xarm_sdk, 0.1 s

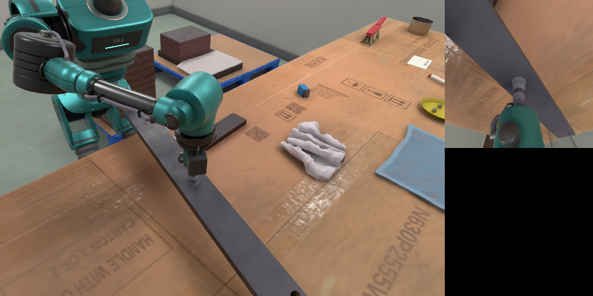R 597 -88 74, 1 0 -100, 46 89 0, 0. Camera 953 -362 522, -56 54 -63, 64 77 9
arm.set_servo_cartesian([597.1, -88.1, 73.7, -179.9, 0.4, 152.8])
arm.set_gripper_position(0)

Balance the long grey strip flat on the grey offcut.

arm.set_servo_cartesian([575.4, -66.8, 76.7, -180.0, -0.3, 140.3])
